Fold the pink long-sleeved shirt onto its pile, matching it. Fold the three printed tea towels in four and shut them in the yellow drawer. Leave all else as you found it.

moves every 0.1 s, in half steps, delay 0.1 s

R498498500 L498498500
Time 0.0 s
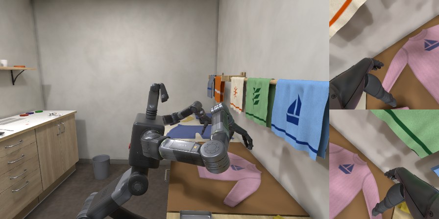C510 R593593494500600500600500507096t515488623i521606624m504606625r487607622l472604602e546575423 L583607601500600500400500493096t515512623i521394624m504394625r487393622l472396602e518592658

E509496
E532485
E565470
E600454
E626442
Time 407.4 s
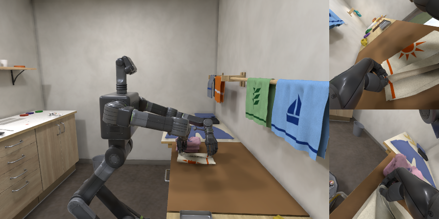C510 R527637589500600500489500599000t516542623i521557626m504556625r488549621l472553609e516566493 L576638577500599486503514599000t516457622i520442625m504444624r488448622l472446610e511576636

hold
hold
R498498496502500502500 L498498498502500500500
R498498496504500502500t500509497i500492497m500497499r500502500l500501500 L500500498t500490496i500509497m500503499r500499500l500499500
R498498494t499501499i500497498m500500499r499506500l500505500 L500500500504500500500t499499499i500505499m500499500r500496500l500495500
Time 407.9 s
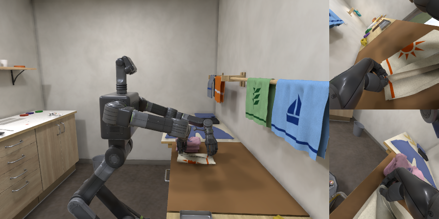C510 R527638589500600500488500599000t516542623i521557626m504556625r488549621l472553609e516567493 L576638577500599486503514599000t516457622i520442625m504444624r488448622l472446610e511577635

R498498492504502500500t499495501i500501499m500502500r499509500l500508500 L500500500t499508502i501500500m500496501r500492500l499492500
R498498492506502500500t499490501i500506500m500506500r500509500l500510500 L500498504t498512502i500496500m500493501r500491500l500493500
R498498494506500500500t500492501i500505501m500504501r500506501l500506500 L498500506502500500500i500497500m500496501r500495500l501495500
R498496494506500500500t500491501i500507501m500506501r500508501l500507500 L498500506504500500500t499509500i500494500m500494500r500494500l501494500
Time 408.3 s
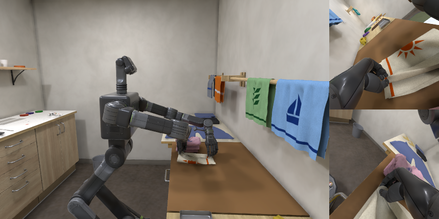C510 R526638589500600503489497599006t515537624i521558625m504558625r487557621l472560609e515568491 L576639577500599487503513599007t515463624i521442625m504441625r488441621l472439610e511576635

R498496494506500500500t500497500i500502500m500502500r500504500l501503500 L498500508t500503500i500498500m500498500r500497500l500497500
R498496494506502502500t500496500i500504500m500504500r500505500l501504500 L500498508506500500500t500503500i500496500m500496500r500495500l500495500
R498494494t500499500i500501500m500502500r500502500l500501500 L501500510506500500500t501502500i500497500
R496488496504502502500t500498500i500503500m500503500r500503500l500502500 L501500512508500500500t500503500i500496500m500497500r500497500l500496500
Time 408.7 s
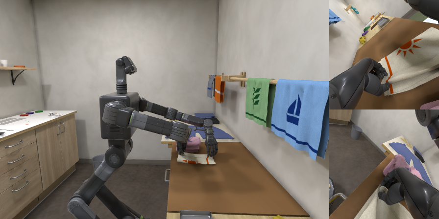C510 R526638588499600507489493599018t515530624i521563625m504563625r487564621l473566609e515569488 L577639579500599490503510599019t515471624i521437625m504436625r488436621l472434610e511576635

R496484496506502500500t500498500m500502500r500502500l500502500 L499500516508500500500m500498500r500498500
R494480496506502500500i500502500l500502500 L499498518508500500500t500503500i500497500m500497500r500498500l500498500
R496478494506504500500t500498500i500502500m500502500r500502500l500502500 L499500518508500500500t500503500m500497500r500497500l500497500
R494476494r500501500 L501500520508500500500i500498500
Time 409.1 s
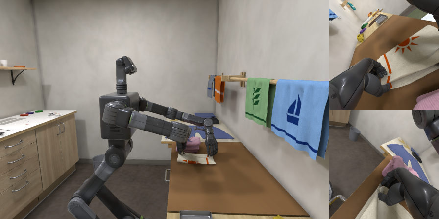C510 R526636588499599510490490599024t515528624i521566625m504566625r487567622l473569609e515569486 L577640582500600495503505600026t515474624i521433625m504433625r488432622l472430610e511575636

R496476494506504500500t500498500r500501500l500502500 L501498522508500500500
R498474492504508500500t500499500l500501500 L501496522506500500500
R499470488504514500500t500499500i500501500m500501500r500501500l500501500e505472482 L501496522i500499500m500499500
R495466484504516500500t500499500e507464480 L504494526
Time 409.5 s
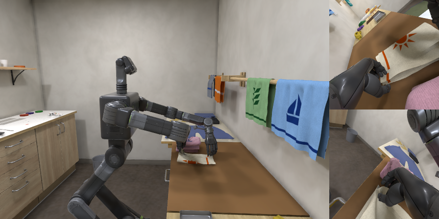C510 R525631587499599514494486599027t515526624i521568625m504568625r487568622l472570609e515567483 L578640587500600499503501600030t515476624i521431625m504431625r488430622l472428610e511574637

R495464480504516500500i500501500m500501500r500501500l500501500 L504492528t500501500r500499500l500499500e500490506
R495462476502516500500t500499500r500501500 L504492526
R496460474502518500500t500499500i500501500m500501500r500501500l500501500 L503490524
R494464472502518500500l500501500 L501492518
